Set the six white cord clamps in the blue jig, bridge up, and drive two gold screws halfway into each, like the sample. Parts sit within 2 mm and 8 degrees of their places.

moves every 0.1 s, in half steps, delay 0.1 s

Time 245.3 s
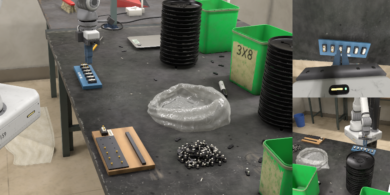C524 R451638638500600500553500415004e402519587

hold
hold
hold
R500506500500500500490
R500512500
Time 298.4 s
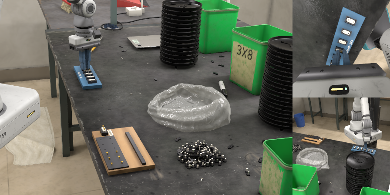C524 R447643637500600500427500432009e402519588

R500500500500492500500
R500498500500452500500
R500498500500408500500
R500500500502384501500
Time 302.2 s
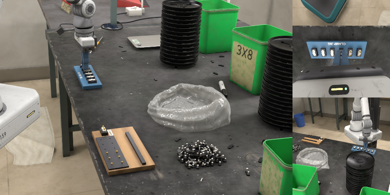C524 R447643637501600500480500598004e402520588

R500504500500616500500
R498504499500616500500
R498504499500616500500
R500504500500616500500
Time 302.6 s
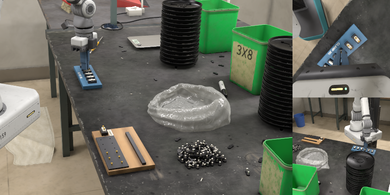C524 R447643637500600500559500581004e403520588

R500504500500616500500
R500504500500616500500
R500504500500616500500
R500504500500614500500
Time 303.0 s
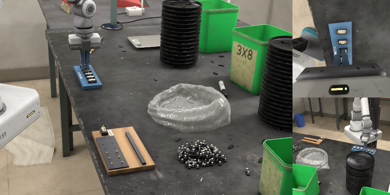C524 R447643637500600500600500510004e403520588

R500504500498614499500
R500504500498592499500
R501504498500548500500
hold
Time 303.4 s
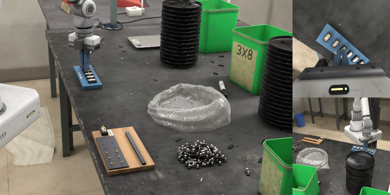C524 R447643637500600500587500451003e403520588

hold
hold
R500500500
R500496500
hold
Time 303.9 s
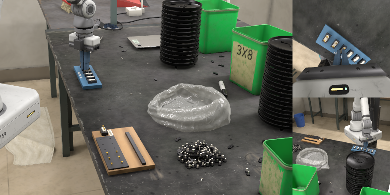C524 R447643637500600500587500450003e402520588

R500498500500500500510
R501500498500500500506
hold
R500500500
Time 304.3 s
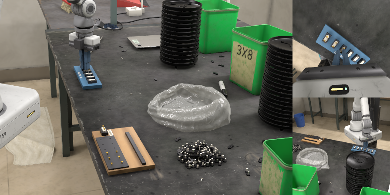C524 R447643637500600500587500450013e402519588

R499500502500492500500
R500500503500454500500
R500498503500412500500
R499498504500390500500
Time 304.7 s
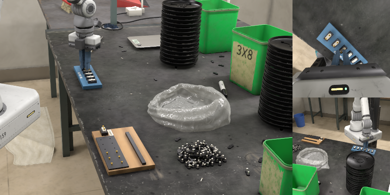C524 R447643637500600500598500481009e402520588

R496500505500386500500
R495500504500386500500
R493500502502384501500
R493500499502384501500
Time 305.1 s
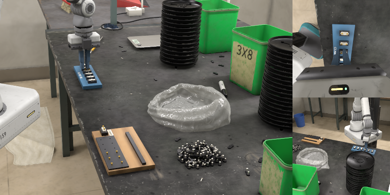C524 R446643638500600500580500560009e402519588

R495500496500386500500
R496500495500386500500
R498500493499386502500
R501500493499386502500
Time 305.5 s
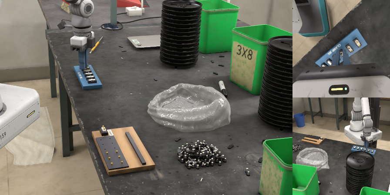C524 R445643637500600500509500600009e401519588

R502500494500384500500
R502500494500384500500
R503500492500386500500
R505502494500386500500
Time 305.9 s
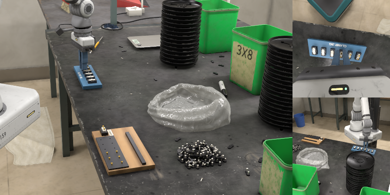C524 R446643636500600500432500573009e401519587

R505502496500392500500
R504502498499420502500
R503500500499454502500
R501500498500480500500
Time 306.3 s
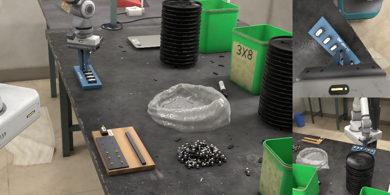C524 R447643635500600500403500523009e402519587

R500500500
hold
hold
R500500500500500500491
hold
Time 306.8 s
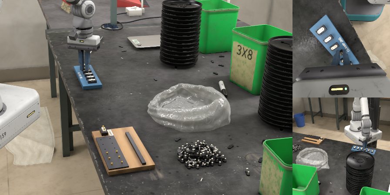C524 R447643635500600500402500520007e402519587

hold
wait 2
R500502500
R497504500500526500500
R496504502500570500500
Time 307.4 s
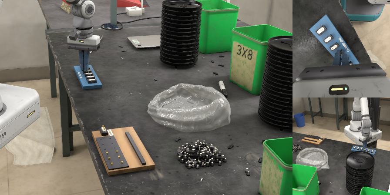C524 R447643635500600500402500522003e402519587

R495504504500602500500
R495504504500614500500
R496504505500616500500
R496504505500616500500
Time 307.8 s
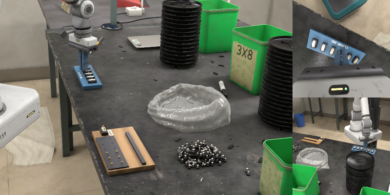C524 R446643636501600500441500581003e402519587

R498504506500616500500
R501504506500616500500
R501504506500616500500
R504504505500616500500
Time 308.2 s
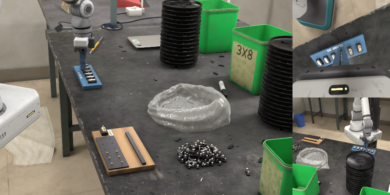C524 R446643637500600500521500598004e402519588

R502504504500592500500
R502504501500548500500
hold
hold
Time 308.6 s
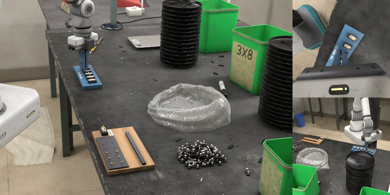C524 R446644638501600500567499575004e402520589

R500502500
R500500500499500502510
R501500498500500500506
R501500498500500500500
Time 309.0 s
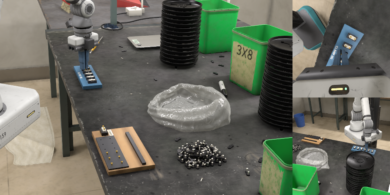C524 R446644638500600500567500574012e402520589

hold
R500500500500492500500
R497498498500456500500
R496496495500416500500
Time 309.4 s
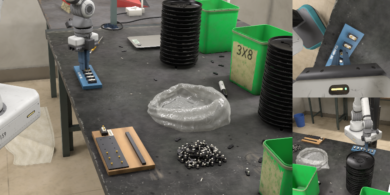C524 R446643638500600500557500582009e402520588

R496498495500394500500
R499500494500390500500
R501500493500390500500
R501500493499390502500
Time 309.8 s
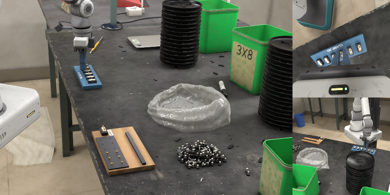C524 R446643637501600500482500598009e401519587

R502500494499390502500
R504500495500390500500
R506500495502390501500
R505500496500394500500
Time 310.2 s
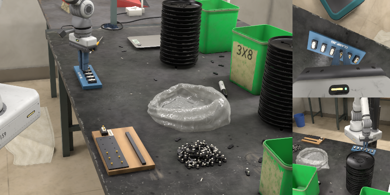C524 R446643635500600500416500555009e402519587

R504502498500422500500
R501500498500456500491
R501500498500482500500
R500500500500494500500
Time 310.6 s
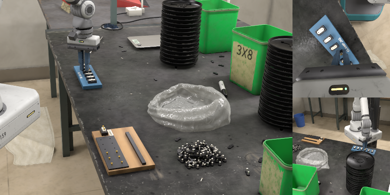C524 R447643635500600500402500519009e402519587

hold
hold
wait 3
R500502500
R500504500500508500500
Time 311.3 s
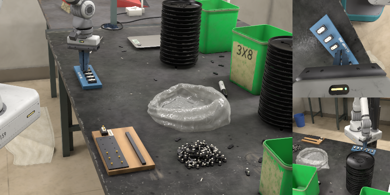C524 R447643635500600500402500518003e402519587

R499504502500546500500
R496504502500588500500
R495504504500610500500
R496504505500616500500
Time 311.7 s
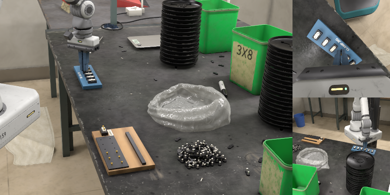C524 R446644635501600500418500557003e402519587

R496504505499618502500
R498504506499616502500
R501504506500616500500
R501504506500616500500
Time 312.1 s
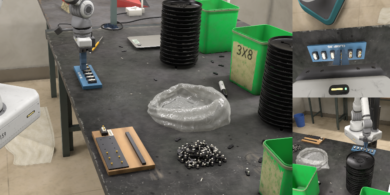C524 R445644637500600500487500599003e402519588

R504504505500618500500
R504504505498610499500
R503504502498570499500
hold
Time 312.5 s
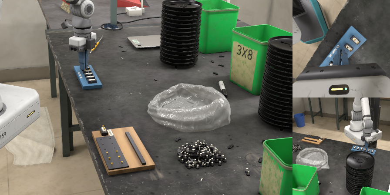C524 R446644638500600500561500579003e402520589

R501504498500506500500
hold
hold
R500502497
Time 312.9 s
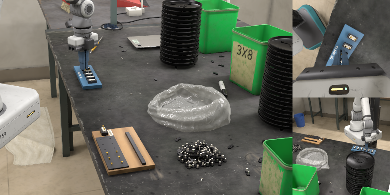C524 R446644638500600500565500576003e402520589

R500500497500500500510
R500500497500500500506
hold
hold
R500500500500494500500
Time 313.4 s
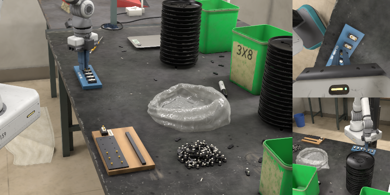C524 R446644638500600500565500576009e402520589

R498498499500456500500
R498496496500414500500
R499496494499394502500
R501498493499392502500
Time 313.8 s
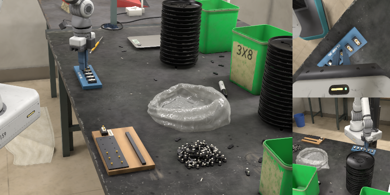C524 R446643637500600500520500598009e402519588

R501500493500392500500
R501500493502392501500
R502500494500390500500
R504502495500390500500
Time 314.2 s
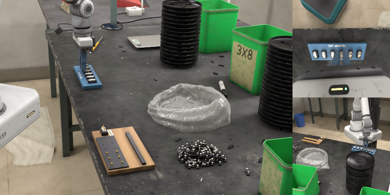C524 R446643636500600500444500583009e402519587

R504502495500390500500
R505500496499396502500
R504500498500424500500
R503500500500456500491
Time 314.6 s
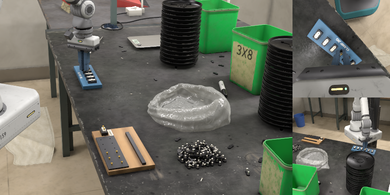C524 R447643635500600500404500526009e402519587

R500500500500482500500
R500500500500494500500
R500500500
hold
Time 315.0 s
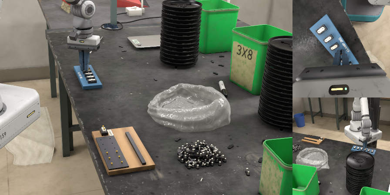C524 R447643635500600500402500518004e402519587

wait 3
R500502500
R500504500500508500500
R497504500500546500500
R494504501500588500500
